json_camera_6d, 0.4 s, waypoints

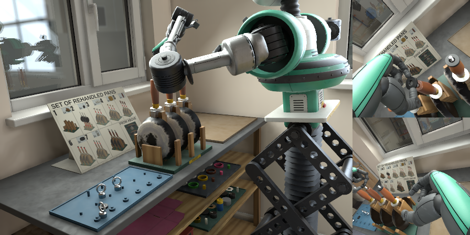R 193 -271 1450, -47 67 -58, -82 -10 56, 21, tips 14 22 125, 15 72 126, 6 43 74, -10 40 66, -22 39 59. L -36 -185 1267, 7 97 24, 77 10 -62, 13, tips 17 -27 107, 17 -65 108, 6 -45 63, -10 -43 56, -22 -42 51. Base. Camera 490, -6 -97 -25
{"right": {"position": [0.193, -0.271, 1.450], "rotation": [-0.320, -0.740, -0.591, -0.821, -0.095, 0.563], "gripper": 0.021, "thumb": [0.014, 0.022, 0.125], "index": [0.015, 0.072, 0.126], "middle": [0.006, 0.043, 0.074], "ring": [-0.010, 0.040, 0.066], "little": [-0.022, 0.039, 0.059]}, "left": {"position": [-0.036, -0.185, 1.267], "rotation": [0.629, -0.228, 0.744, 0.775, 0.102, -0.624], "gripper": 0.013, "thumb": [0.017, -0.027, 0.107], "index": [0.017, -0.065, 0.108], "middle": [0.006, -0.045, 0.063], "ring": [-0.010, -0.043, 0.056], "little": [-0.022, -0.042, 0.051]}, "base": [0.000, 0.000, 0.000]}

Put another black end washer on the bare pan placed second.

{"right": {"position": [0.193, -0.271, 1.450], "rotation": [-0.322, -0.737, -0.594, -0.822, -0.093, 0.562], "gripper": 0.021, "thumb": [0.014, 0.022, 0.125], "index": [0.015, 0.072, 0.126], "middle": [0.006, 0.043, 0.074], "ring": [-0.010, 0.040, 0.066], "little": [-0.021, 0.040, 0.059]}, "left": {"position": [-0.035, -0.177, 1.268], "rotation": [0.628, -0.242, 0.740, 0.772, 0.069, -0.632], "gripper": 0.000, "thumb": [0.017, -0.031, 0.105], "index": [0.018, -0.060, 0.106], "middle": [0.006, -0.045, 0.063], "ring": [-0.010, -0.043, 0.056], "little": [-0.021, -0.041, 0.051]}, "base": [0.000, 0.000, 0.000]}
